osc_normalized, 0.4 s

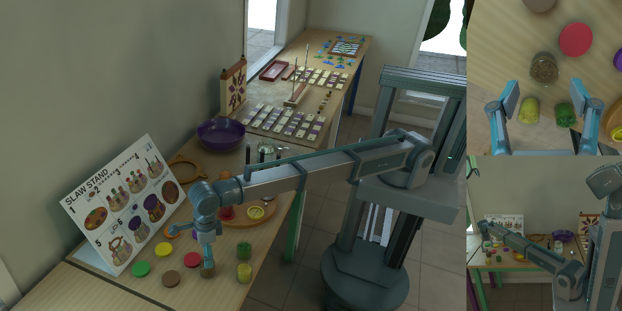R 713 -495 94, 0 0 -100, -81 -59 0, 69. Base. Camera 1331 -120 971, -74 -35 -58, -43 91 0

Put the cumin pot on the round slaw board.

[0.006, 0.004, -0.335, 0.000, 0.000, 0.000, -0.42, 0.000, 0.000, 0.000]
